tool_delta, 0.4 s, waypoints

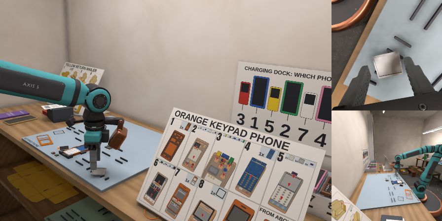R -219 438 830, -1 100 0, -6 0 100, 53. Base. Camera 496, 1 28 96, 100 -5 0

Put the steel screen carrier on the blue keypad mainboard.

R479500520500499500500 B500500500
